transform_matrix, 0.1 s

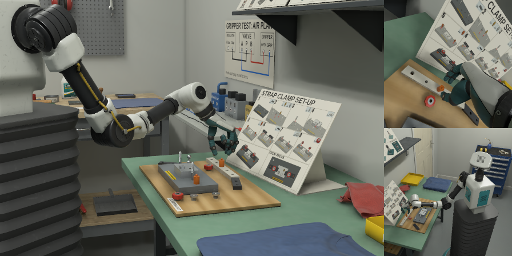R 572 -320 78, 0 0 -100, 83 -56 0, 29, tips 14 25 124, 24 69 126, 7 69 125, -10 40 66, -22 39 60. Base. Camera -791 -1254 481, 77 60 -19, 61 -79 0
matrix: 0.565 0.825 -0.002 0.572 0.825 -0.565 -0.003 -0.320 -0.004 0.000 -1.000 0.078; gripper: 0.029; thumb: 0.014 0.025 0.124; index: 0.024 0.069 0.126; middle: 0.007 0.069 0.125; ring: -0.010 0.040 0.066; little: -0.022 0.039 0.060
base: 0.000 0.000 0.000

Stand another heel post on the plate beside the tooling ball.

matrix: 0.565 0.825 -0.001 0.572 0.825 -0.565 -0.004 -0.321 -0.004 0.001 -1.000 0.075; gripper: 0.030; thumb: 0.015 0.025 0.124; index: 0.024 0.068 0.126; middle: 0.007 0.068 0.125; little: -0.021 0.039 0.060
